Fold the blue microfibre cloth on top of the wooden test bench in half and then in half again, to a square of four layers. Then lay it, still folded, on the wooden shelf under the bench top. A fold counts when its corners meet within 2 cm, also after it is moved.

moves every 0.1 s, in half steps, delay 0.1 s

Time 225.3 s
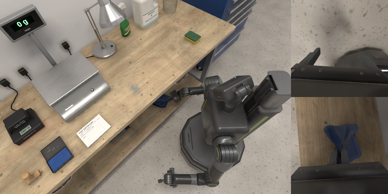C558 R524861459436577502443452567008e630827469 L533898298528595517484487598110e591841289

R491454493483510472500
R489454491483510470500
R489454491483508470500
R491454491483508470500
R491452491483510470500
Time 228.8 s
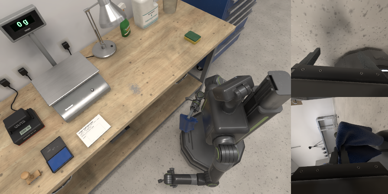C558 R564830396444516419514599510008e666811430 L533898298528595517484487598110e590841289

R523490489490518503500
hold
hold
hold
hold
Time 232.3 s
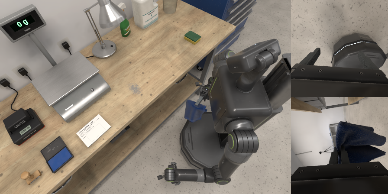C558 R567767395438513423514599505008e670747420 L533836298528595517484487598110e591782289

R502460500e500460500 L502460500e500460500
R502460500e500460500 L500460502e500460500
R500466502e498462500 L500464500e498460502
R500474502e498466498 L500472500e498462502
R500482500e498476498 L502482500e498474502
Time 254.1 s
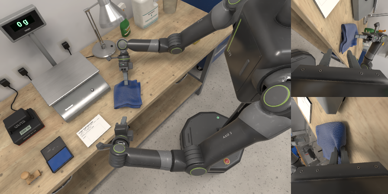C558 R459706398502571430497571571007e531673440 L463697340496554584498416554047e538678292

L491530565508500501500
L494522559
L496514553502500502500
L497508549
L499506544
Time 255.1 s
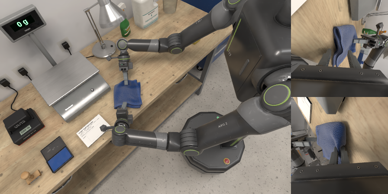C558 R458706398502571429497571571007e531673440 L461704360496550587498413550047e536680306

hold
hold
L502496498
hold
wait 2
L501498512
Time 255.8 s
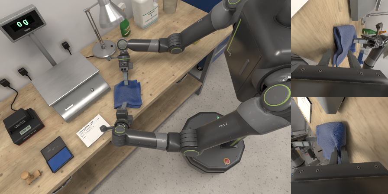C558 R458706398502571429497571571007e531673440 L460704359496550587498413550047e536680306

L499498524
L499498530500498498500
L499498528
L500498516
L503498506
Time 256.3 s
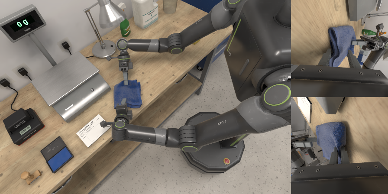C558 R458706398502571429497571571007e531673440 L459704366496550586497413550047e535679310

hold
hold
L498496502500502502500
L494496505
L497490506
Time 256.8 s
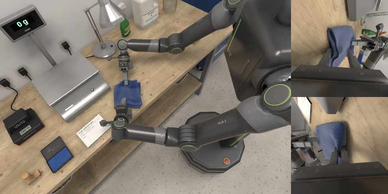C558 R458706398502571429497571571007e531673440 L459703366496550587498413550047e534678310

L500484504
L502476502
L504476500
L504484500
hold
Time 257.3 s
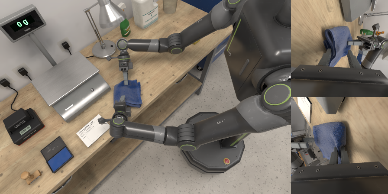C558 R459706398502571429497571571007e531673440 L459699367496550587498413550047e534678311

L502496500
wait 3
L504498504
L505496510
L505496512
L505496510
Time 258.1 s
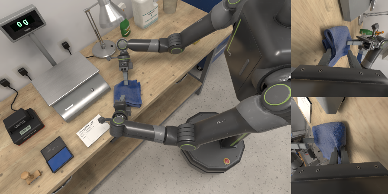C558 R458706398502571429497571571007e531673440 L459698368496550587498413550047e534678312

hold
hold
L502498500
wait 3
L504498500500500500460
L504498500500500500460
L502498500500500500460
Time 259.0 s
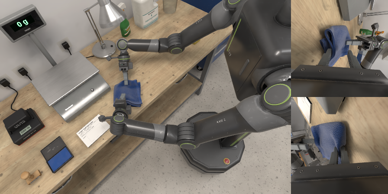C558 R458706398502571429497571571007e531673440 L459698369496550587498413550041e534678312

L502498500
L502498500500500500466
hold
hold
hold
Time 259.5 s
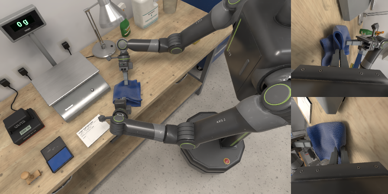C558 R458706398502571429497571571007e531673440 L459698369496550587498413550002e534678312

hold
L504502496
L503506492
L503510490
L503510490
L503508494
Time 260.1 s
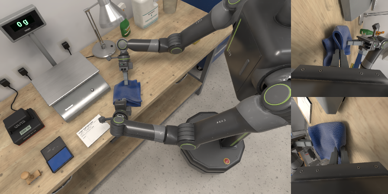C558 R458706398502571429497571571007e531673440 L459700368496550587498413550002e534678311

hold
hold
hold
hold
R509474513490500499500 L507478513
R513450527482500498500 L513458529
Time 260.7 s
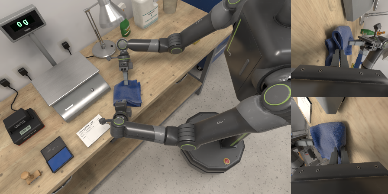C558 R459703400503568426497574568007e531673442 L459698369496550587498413550002e534678312

R514442537480500498500 L516452538
R516446538480498498500 L514456541
R514450539482500498500 L514460541
R514452541484500498500 L514460541
R515454543486500500500 L515462543
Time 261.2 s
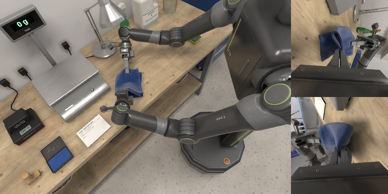C558 R462690410504556417498583556007e533671454 L463688379496550586498413550002e535679319

R515456545486500500500 L515464547502500500500
R515460547488500499500 L515466549
R515462549488500499500 L515468549504500502500
R516464553490500499500 L516468553
R516468551492500501500 L515474549504500500500
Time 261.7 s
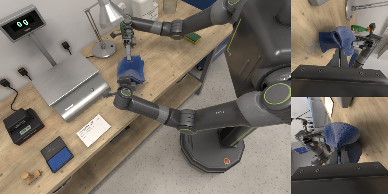C558 R466679426504546411498589546007e536668466 L467678395496548588498412548002e536678329

R511480529 L511482529
hold
hold
R502498496
hold
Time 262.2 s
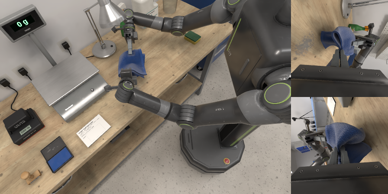C558 R467678428504546411498589546007e537667469 L467677397496547588498412547002e536677332

hold
R506498499 L504498502
R506496497
hold
hold
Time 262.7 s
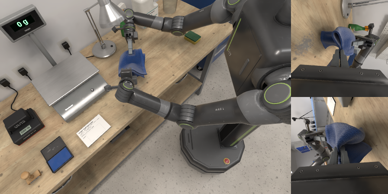C558 R467678428504546411498589546007e537667469 L467677398496547588498412547002e536677332

hold
R504498498
L504500500
R504500498e493488493 Le498488498
Re493482491 Le500480498
Re495476488 Le500476496
Re495476488 Le502476498
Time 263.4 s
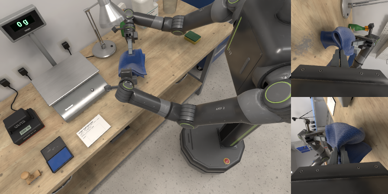C558 R467678428504545411498589545007e538664469 L467677398496547588498412547002e537675332

Re495472488 Le502474498
Re495470487 L502500498e502470498
Re495466487 Le502466496
Re493462487 Le504464498
Re492460485 Le502462496
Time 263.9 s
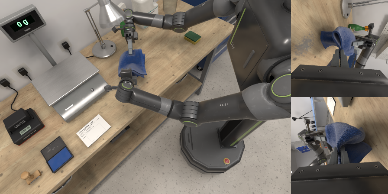C558 R467678428504545411498589545007e538657466 L467678398496547588498412547002e540667332

Re490458485 Le500460496
Re488456485 Le500458496
Re486454485 Le498456496
Re486452485 Le496456496
Re482452486 Le493456495
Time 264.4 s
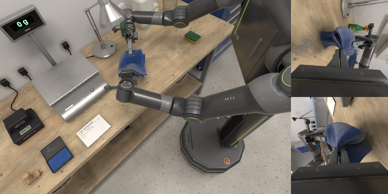C558 R467678428504545411498589545007e538646463 L467678398496547588498412547002e541656332

Re482454486 Le494460497
R504496498e480456486 Le494464497
Re481460488 L504496498e492466497
Re481462488 Le490468499
hold
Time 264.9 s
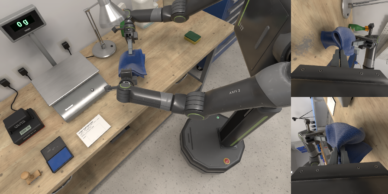C558 R467678428504545411498589545007e535636461 L467677398496547588498412547002e541648331

R504494498e483474492 Le490480499
Re483476492
hold
hold
hold
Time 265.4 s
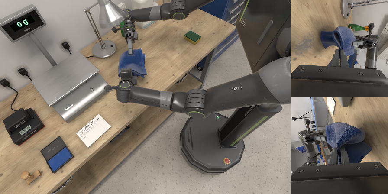C558 R467678428504546411498589545007e535634460 L467678398496547588498412547002e541645331

hold
hold
R518494500509502505500 L516496500500502504500
R534494502517504512500 L529498505503504506500
R545492505522506518500 L537498508505506506500
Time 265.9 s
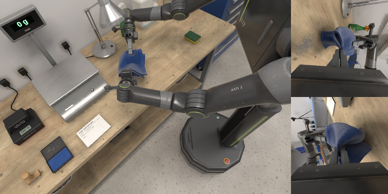C558 R470678429501552415495585552007e543640463 L470678398496546589500411546002e544647332

R543490505526508517500 L537498508503506506500
R536492502528506515500 L533500507503504508500
R530494501530506513500 L527502505503504506500
R522496502531506509500 L521504504502504504500
R516496500533506505500 L515502504502502504500
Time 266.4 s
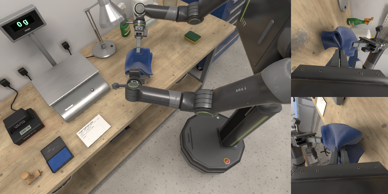C558 R479676430487572432489568573007e559648466 L478678401498544590507411544002e550651334

R512496501532506503500 L513502505504500504500
R510498501532506503500 L511502505
R510496501534506502500 L510502503502500504500
R510496501536506502500 L510502503
R508496499536506500500 L508502503502500504500
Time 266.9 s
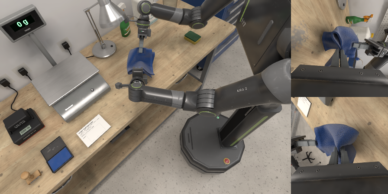C558 R482676431482589458493541591007e560652460 L480680402497542591509410542002e553652335

R506498497534506500500 L506502501
R504498500536506500500 L506502499
R504498500536506500500 L504502502502500502500
R504496500530504499500 L504502502
R504496500516502500500
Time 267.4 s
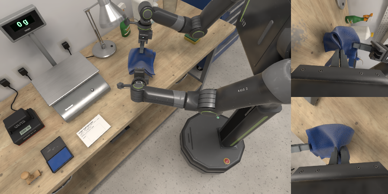C558 R482676431481597486498514599007e557655445 L481681403496540591510409541002e554652336

hold
R502500500502500500500
hold
hold
hold
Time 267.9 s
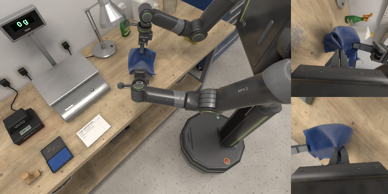C558 R482676431482598491498509600007e557655443 L481681404496540591510409541002e554652336

hold
R502496496 L501496494
R502496496
L502498496
hold
hold
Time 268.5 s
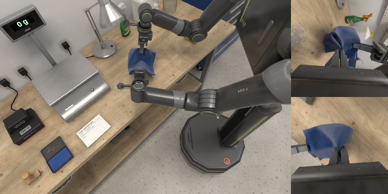C558 R482676431482598491498509600007e557655443 L480681403496540591510409541002e554652335

hold
R502514486507502493500 L505512487500502496500
R501528474511504487500 L506526477497502492500
R500524460509502487500 L502522466495500490500
R501512456507500487500 L501512458495500492500
R503508453505500489500 L503510453496500496500
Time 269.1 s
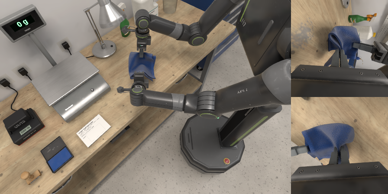C558 R482681425490599496500504600007e554655432 L480685398499543590505410543002e553653331

R503508453503502494500 L505510451496500496500
R505510455501502494500 L505510451496500496500
R501512456501500494500 L501510456496500496500
R499516456 L499514456496500496500
R500518460500500498500 L500516460496500496500
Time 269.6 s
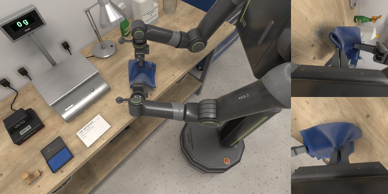C558 R481685411497600497501503600007e552653421 L480689384501547588501412547002e552654323

R501512476 L501508476
L501500492
hold
hold
R502498502
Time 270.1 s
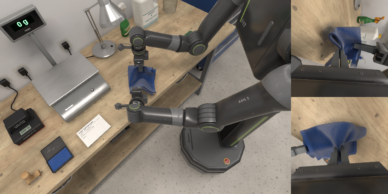C558 R481686408498600497501503600007e552653418 L480691380501548588501412548002e552654321

hold
L502498502
R500498502
L504500502
hold
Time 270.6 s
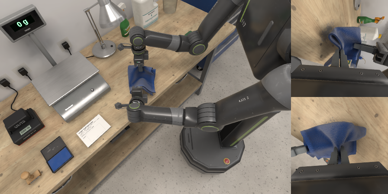C558 R481686408498600497501503600007e552653419 L480691381501548588501412548002e552654322

hold
R504498500 L502498500
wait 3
R502502498 L502500496
R502512482502500498500 L502510480498500498500
R502524466 L502520464496500498500
